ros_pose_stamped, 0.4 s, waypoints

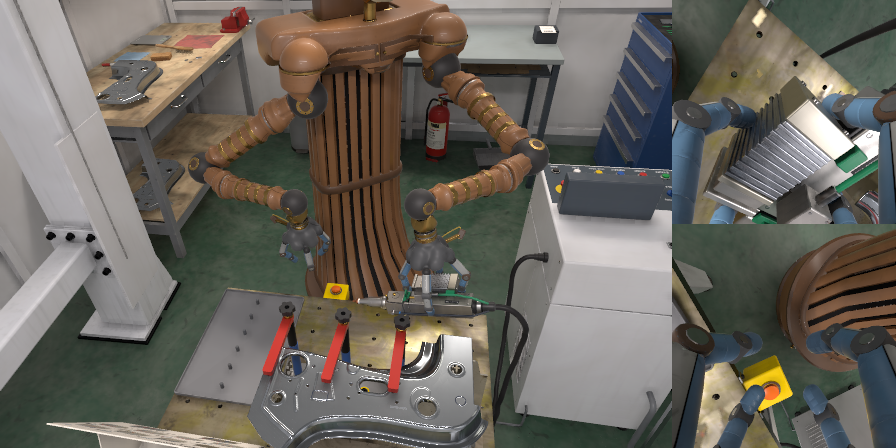R 233 -345 120, -20 13 -97, 16 98 10, 70, tips 0 -45 179, 45 0 179, 0 45 179, -45 0 179. L 653 -96 222, 25 11 -96, 64 73 25, 118, tips 0 66 179, 50 -3 178, 0 -72 179, -77 -3 180. Base. Camera 1447 -676 1233, -74 27 -62, 38 92 -5
right_pose: {position: {x: 0.2332, y: -0.3454, z: 0.1198}, orientation: {x: -0.076, y: -0.990, z: -0.058, w: 0.108}}
right_gripper: {position: 0.0704}
right_thumb: {thumb_x: 0.0000, thumb_y: -0.0447, thumb_z: 0.1787}
right_index: {index_x: 0.0449, index_y: 0.0002, index_z: 0.1789}
right_middle: {middle_x: 0.0001, middle_y: 0.0453, middle_z: 0.1790}
right_ring: {ring_x: -0.0452, ring_y: 0.0001, ring_z: 0.1786}
left_pose: {position: {x: 0.6535, y: -0.0958, z: 0.2216}, orientation: {x: 0.356, y: 0.925, z: 0.095, w: 0.097}}
left_gripper: {position: 0.1185}
left_thumb: {thumb_x: 0.0000, thumb_y: 0.0659, thumb_z: 0.1786}
left_index: {index_x: 0.0498, index_y: -0.0028, index_z: 0.1783}
left_middle: {middle_x: 0.0003, middle_y: -0.0722, middle_z: 0.1791}
left_ring: {ring_x: -0.0771, ring_y: -0.0031, ring_z: 0.1799}
base: {forward: 0.0000, left: 0.0000, turn_left: 0.000}

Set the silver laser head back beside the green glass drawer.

right_pose: {position: {x: 0.2330, y: -0.3453, z: 0.1197}, orientation: {x: -0.076, y: -0.990, z: -0.058, w: 0.108}}
right_gripper: {position: 0.0702}
right_thumb: {thumb_x: 0.0000, thumb_y: -0.0446, thumb_z: 0.1787}
right_index: {index_x: 0.0448, index_y: 0.0004, index_z: 0.1789}
right_middle: {middle_x: 0.0008, middle_y: 0.0455, middle_z: 0.1789}
right_ring: {ring_x: -0.0454, ring_y: -0.0004, ring_z: 0.1785}
left_pose: {position: {x: 0.6337, y: -0.1069, z: 0.1491}, orientation: {x: 0.306, y: 0.952, z: 0.008, w: 0.017}}
left_gripper: {position: 0.1039}
left_thumb: {thumb_x: 0.0000, thumb_y: 0.0462, thumb_z: 0.1744}
left_index: {index_x: 0.0185, index_y: 0.0000, index_z: 0.1658}
left_middle: {middle_x: 0.0001, middle_y: -0.0350, middle_z: 0.1708}
left_ring: {ring_x: -0.0474, ring_y: 0.0003, ring_z: 0.1763}
base: {forward: 0.0000, left: -0.0002, turn_left: 0.000}
